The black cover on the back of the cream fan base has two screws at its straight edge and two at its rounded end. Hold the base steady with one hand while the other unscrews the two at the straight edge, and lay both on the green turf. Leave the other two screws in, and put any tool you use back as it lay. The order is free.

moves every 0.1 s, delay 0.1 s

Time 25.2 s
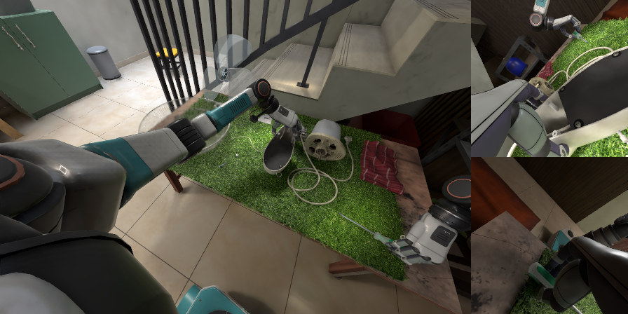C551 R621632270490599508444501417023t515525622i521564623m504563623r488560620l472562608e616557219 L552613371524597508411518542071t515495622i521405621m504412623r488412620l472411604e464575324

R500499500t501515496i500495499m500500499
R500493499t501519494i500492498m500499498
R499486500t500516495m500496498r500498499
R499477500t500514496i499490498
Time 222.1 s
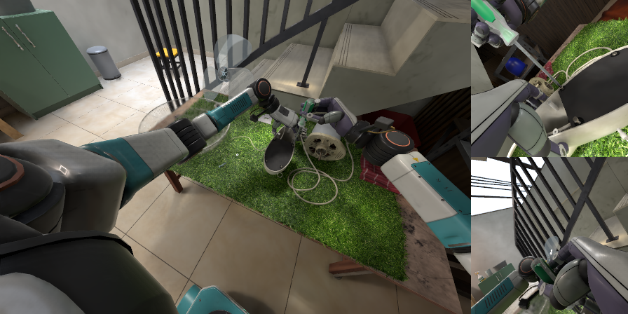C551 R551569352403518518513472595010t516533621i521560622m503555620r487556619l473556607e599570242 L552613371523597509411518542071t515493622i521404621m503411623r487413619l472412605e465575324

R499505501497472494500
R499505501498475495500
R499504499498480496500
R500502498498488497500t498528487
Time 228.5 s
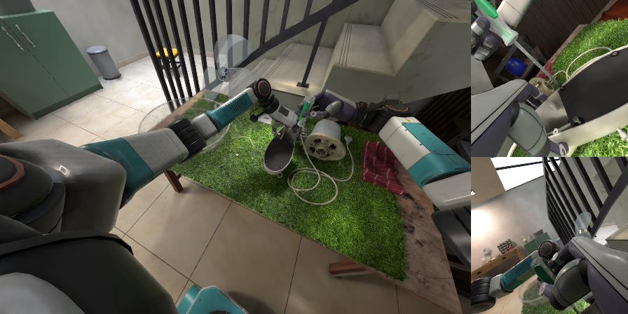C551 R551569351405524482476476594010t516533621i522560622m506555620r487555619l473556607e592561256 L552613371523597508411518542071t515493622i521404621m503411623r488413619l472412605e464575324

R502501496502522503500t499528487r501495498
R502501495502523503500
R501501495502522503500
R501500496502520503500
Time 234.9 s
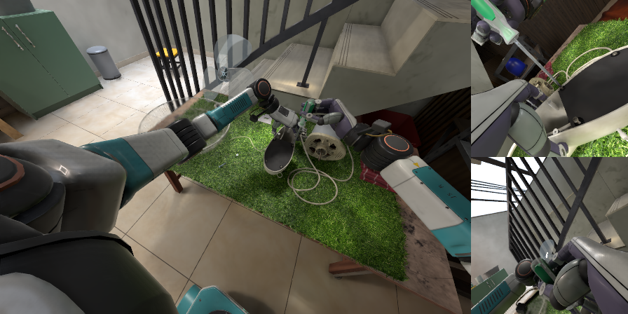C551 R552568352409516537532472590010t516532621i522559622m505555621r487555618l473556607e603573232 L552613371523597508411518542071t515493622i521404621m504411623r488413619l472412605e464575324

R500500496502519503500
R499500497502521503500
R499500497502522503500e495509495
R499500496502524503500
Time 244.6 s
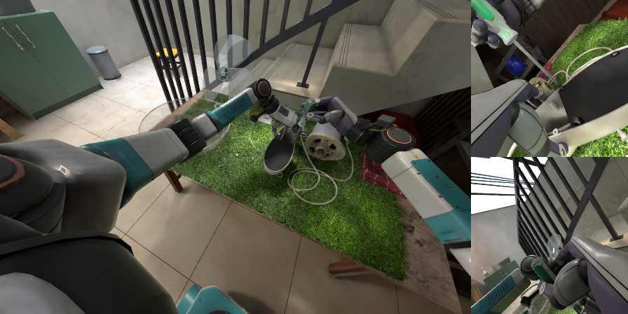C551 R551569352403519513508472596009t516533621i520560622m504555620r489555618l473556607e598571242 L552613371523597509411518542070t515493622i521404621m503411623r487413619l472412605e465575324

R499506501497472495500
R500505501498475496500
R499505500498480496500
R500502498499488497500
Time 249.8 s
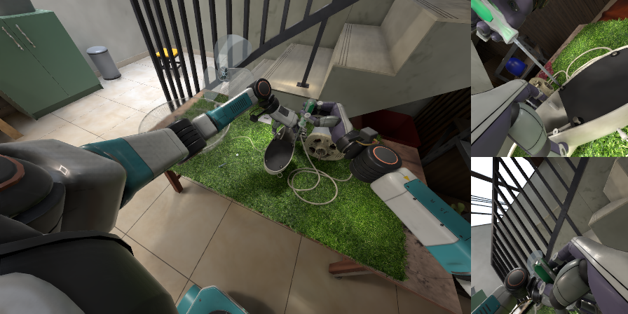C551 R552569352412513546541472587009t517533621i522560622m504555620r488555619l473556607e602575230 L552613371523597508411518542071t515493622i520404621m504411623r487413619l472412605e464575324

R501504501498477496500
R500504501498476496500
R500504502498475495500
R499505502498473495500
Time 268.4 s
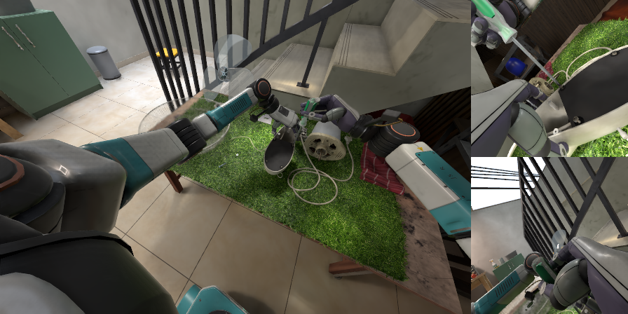C551 R551568351404518521516473595008t515534621i521559622m505554620r488556618l473556607e602571236 L552613371523597508411518542070t515493622i521404621m503411623r488413619l472412605e464575324

R500501497502519502500
R499501496502518502500
R500501495502518503500
R500500496502519503500
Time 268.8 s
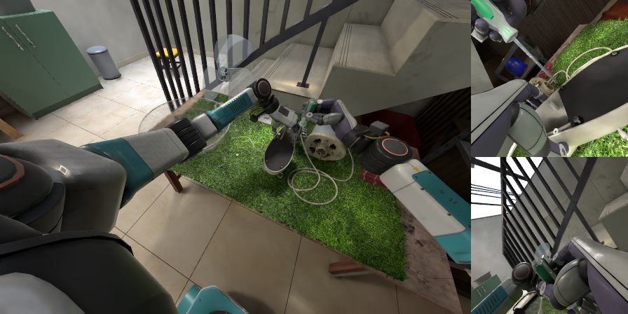C551 R552568351413514547542472586008t515534621i521559622m505554620r488556618l473556607e603574229 L552613371523597508411518542070t515493622i521404621m503411623r488413619l472412605e464575324

R499500496502521503500 Lt500486499r500501500
R498500496502523503500e495509496
R498500497502524503500e489513500
R498500497503525503500e481519504
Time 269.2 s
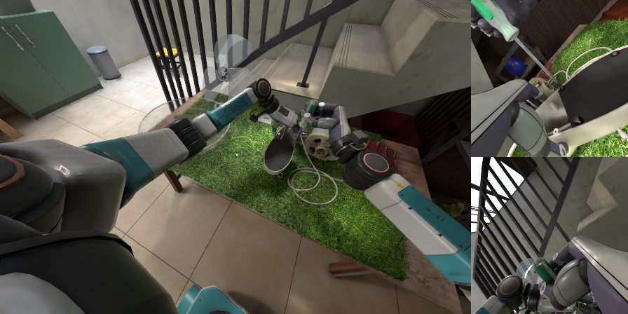C551 R552568351432508573569473567008t515534621i521559622m505554620r488556618l473556607e601578227 L552613371523597508411518542070t515493622i521404621m504411623r488413619l472412605e464575324

R499501497503527504500
R499501497502529504500e466527513
R498501498502529504500
R498501498503529504500e455524521
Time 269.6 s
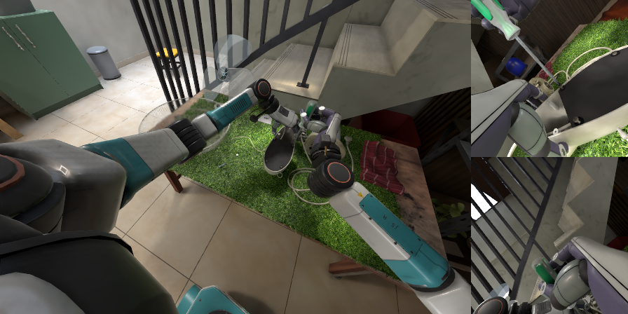C551 R553568351461503592589475538008t515534621i521559622m505554620r488556618l473556607e592586230 L552613371524597508411518542070t515493622i521404621m504411623r488413619l472412605e465575324

R498500498503530504500
R497500499502529504500e450514526
R497500500502528504500
R498501500502525504500e458501526
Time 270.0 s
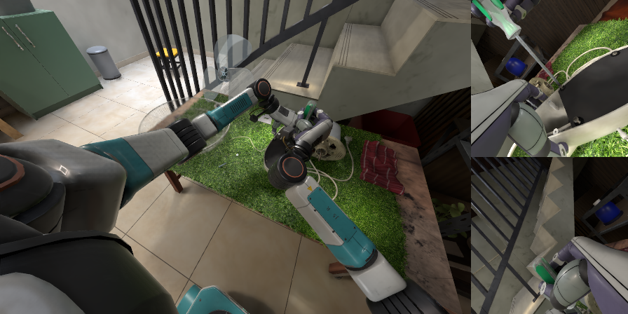C551 R553568350503498600598481497008t515534621i521559622m505554620r488556618l473556607e571595239 L552613371523597508411518542070t515493622i521404621m504411623r487413619l472412605e464575324

R498501499501521503500e472494524
R499501499501516502500e484490522
R499501500500509501500
hold
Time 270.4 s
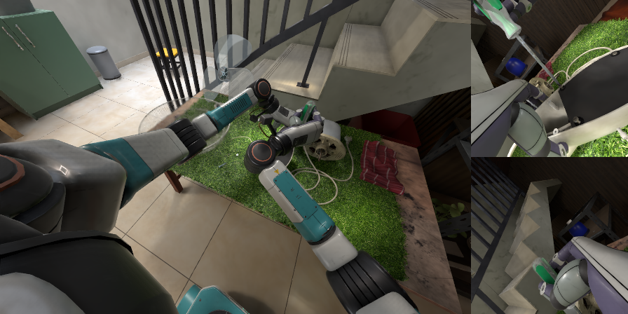C551 R554568350534496594593486466008t515534621i521559622m505554620r488556618l473556607e558593250 L552613371524597508411518542070t515493622i521404621m504411623r487413619l472412605e465575324

hold
R501503500500500500500e504498501
R502505501500499500500e509497500
R503505501499492499500e519499492
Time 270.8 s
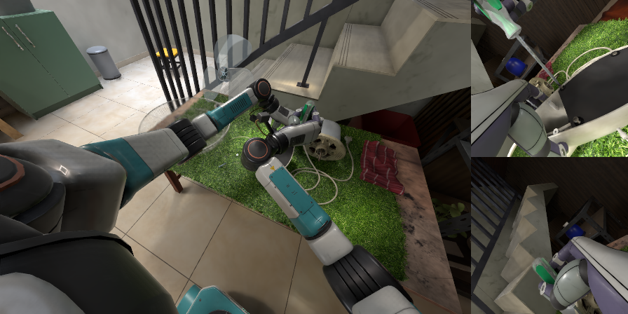C551 R554568350537496593592487463008t515534621i521559622m505554620r488556618l473556607e559592251 L552613371524597508411518542070t515493622i521404621m504411623r487413619l472412605e465575324

R503504501498483497500e531502482
R504503501497475496500e544500474
R504503501496469495500e553494469
R504504501496466494500t500528486i500487496m500494497r500499500e552492464
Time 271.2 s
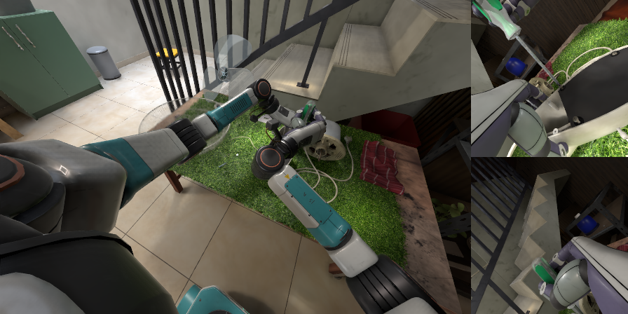C551 R554568350516496599597483484008t515534621i521559622m505554620r488556618l473556607e570592245 L552613371523597508411518542070t515493622i521404621m503411623r487413619l472412605e465575324

R504504502496465494500e543495461
R503504502496465494500e534496462
R502503501497465494500e533488470
R502503501497466495500
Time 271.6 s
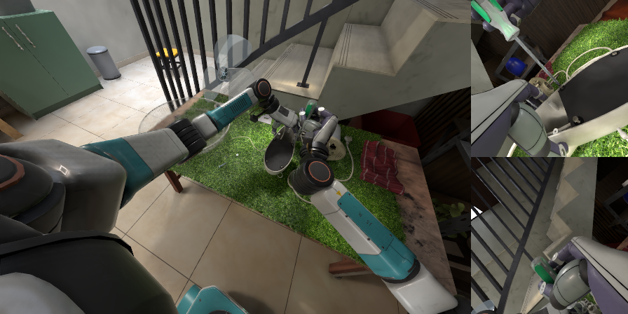C551 R553568351461502592589475538008t516534621i522559622m504554620r488556619l473556607e591588228 L552613371523597508411518542070t515493622i521404621m503411623r487413619l472412605e465575324

R503502502497467495500
R502502501497469495500
R502503501497471495500
R502503501497474495500
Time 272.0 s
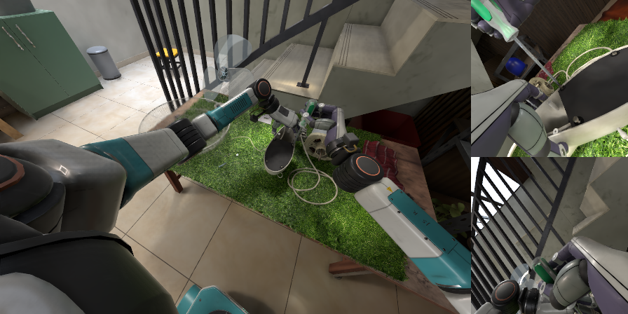C551 R552568351428508569565472571008t516534621i522559622m504554620r488555619l473556607e600579226 L552613371523597508411518542070t515493622i521404621m503411623r487413619l472412605e464575324

R501503501498476495500
R501504501498476495500e498492516
R501504501498477496500e495492521
R500504501497476496500e494488527
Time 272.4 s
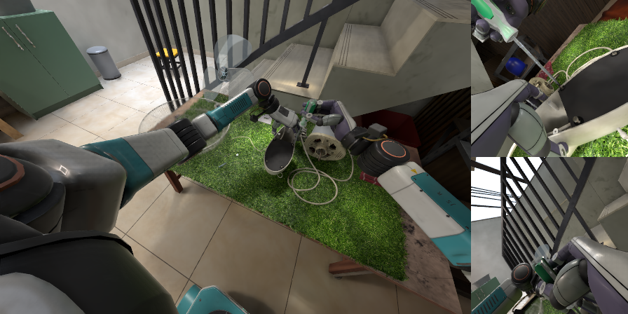C551 R552568351409515539533471590008t516534621i522559622m504554620r488555619l473556607e602573232 L552613371523597508411518542070t515493622i521404621m503411623r487413619l472412605e465575324

R500504502498475495500e491484533
R500505502498473495500
R499505502498472495500 Lt502486500
R499505501498475495500
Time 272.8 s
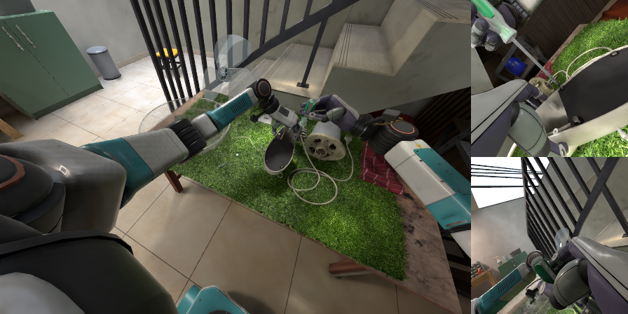C551 R551569351402521499493474596008t517534621i522559622m504554620r488555619l473556607e596564251 L552613371523597509411518542070t515493622i521404621m503411623r487413619l472412605e465575324

R499504500498480496500
R500502498499488497500
R500500497500496499500t498528486i498488496r500498499
R502500497501505500500
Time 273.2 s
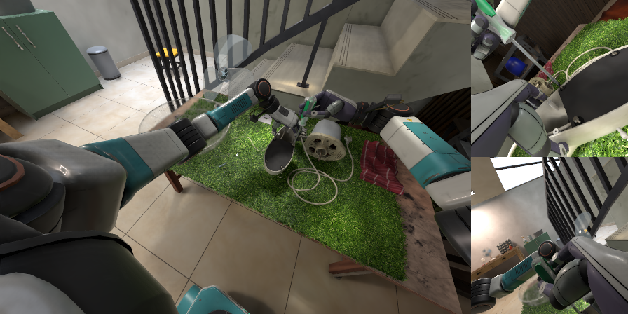C551 R551569351406525476470477593008t517534621i522559622m504554620r488555619l473556607e589557262 L552613371523597508411518542070t515493622i521404621m503411623r487413619l472412605e465575324

R502501497501512502500
R502501496502518503500
R502501496502522503500
R502501496502523503500
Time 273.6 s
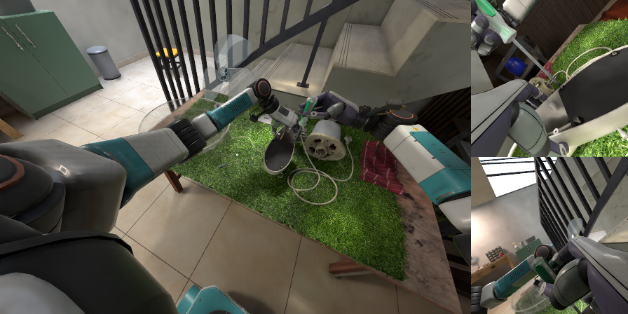C551 R551568351403522496491475596008t516534621i521559622m504554620r487555618l473556607e598565247 L552613371523597508411518542070t515493622i521404621m503411623r487413619l472412605e465575324

R501501496502522503500
R501501495502520503500
R501501495502519503500
R500501496502519503500
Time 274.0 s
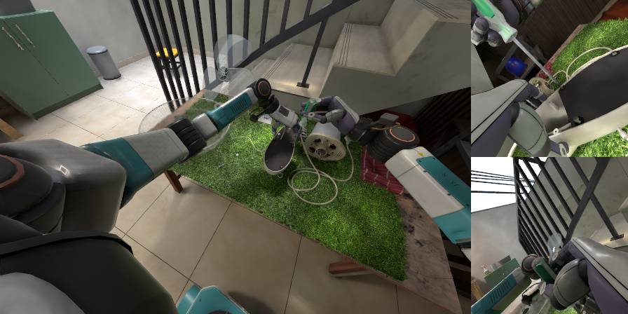C551 R552568351405518524519473594008t516534621i521559622m504554620r487556619l473556607e602570236 L552613371523597508411518542070t515493622i521404621m503411623r487413619l472412605e465575324

R500501497502518503500 Lt500486499
R500500497502519503500
R500500496502520502500
R499500496502521502500
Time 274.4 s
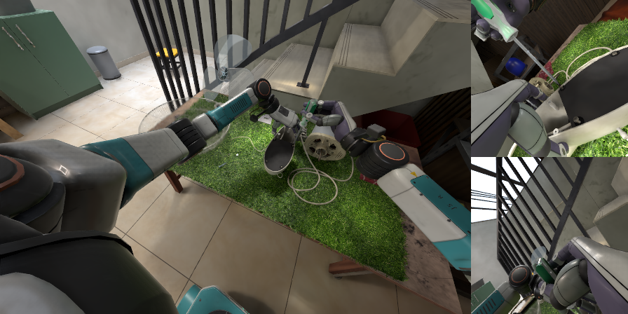C551 R552568351417512554549472583008t515534621i521559622m504554620r487556619l473556607e603575227 L552613371523597508411518542070t515493622i521404621m503411623r487413619l472412605e464575324

R499500497502522503500
R498500497503524504500e486518499
R499500497503526504500
R499500497502527504500
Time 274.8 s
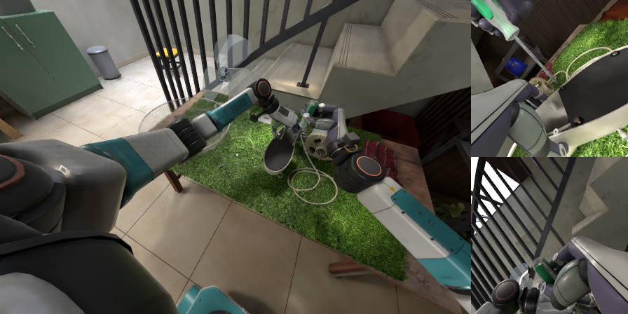C551 R553568351435507576572473564008t515534621i521559622m504554620r487556619l473556607e600579226 L552613371523597508411518542070t515493622i521404621m504411623r487413619l472412605e464575324

R498501498502528504500e465527512
R498501498503529504500
R498500498502529504500i499487496
R498500498502529504500e452518523
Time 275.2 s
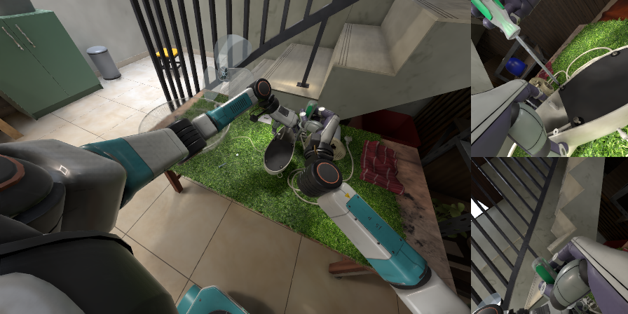C551 R553568350476500597595477523008t515534621i521559622m504554620r487556619l473556607e580593233 L552613371523597508411518542070t515493622i521404621m504411623r487413619l472412605e464575324

R497500499502529504500
R497500500502528504500
R497501500502526503500e458500526
R498501499501521503500e473493525
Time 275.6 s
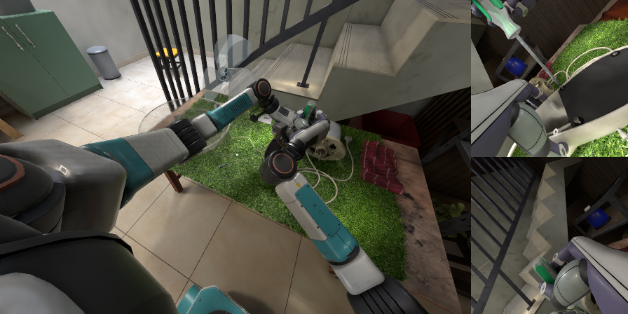C551 R554568350518497598597484482008t515534621i521560622m504554620r487556619l473556607e560596244 L552613371523597508411518542070t515493622i521404621m504411623r487413619l472412605e465575324

R499501500501515502500e485490521
R500501500501509501500
hold
hold
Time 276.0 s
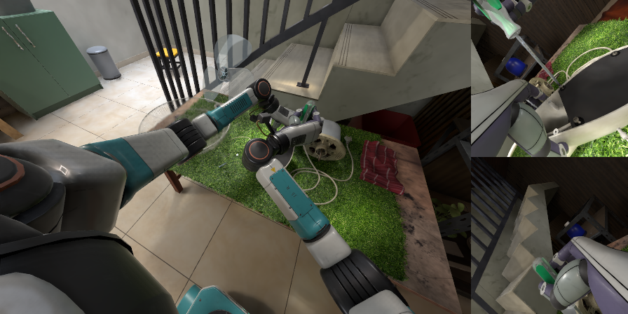C551 R554568350536496593592487463008t515534621i521560622m504554620r487556619l473556607e556594250 L552613371523597508411518542070t515493622i521404621m504411623r487413619l472412605e465575324

R501503500e505498501
R501505501499498500500e510497501
R502505501498491499500e519500493
R502504501497483497500e530503483
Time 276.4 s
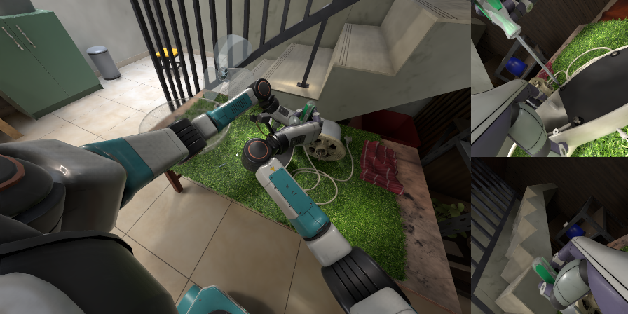C551 R554568350536495593592487463008t515534621i521560622m504554620r487556619l473556607e557593250 L552613371523597508411518542070t515493622i521404621m504411623r487413619l472412605e465575324

R504503501497475496500e543501474
R504503502496470495500e553495469
R504504502496466494500e552492465
R503504502496465494500e543495461
